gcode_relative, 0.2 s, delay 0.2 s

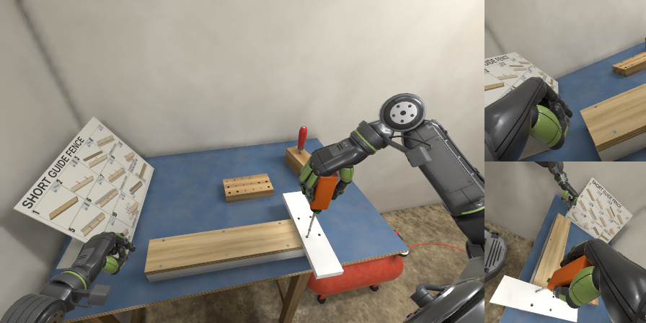R 331 -364 1065, -2 2 -100, 44 90 1, 35, tips 15 22 124, 21 71 125, 4 71 125, -12 70 121, -28 67 110. L 507 73 908, 30 -47 -83, -85 26 -46, 0, tips 21 -44 80, 17 -48 124, 6 -44 75, -10 -40 66, -22 -38 59. Base. Camera 99 -41 1449, 69 -35 -63, -45 -89 0

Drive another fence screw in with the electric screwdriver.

T1 G91 G1 X0.7 Y0.3 Z-0.4 A0.0 B0.0 C0.0 S19.6
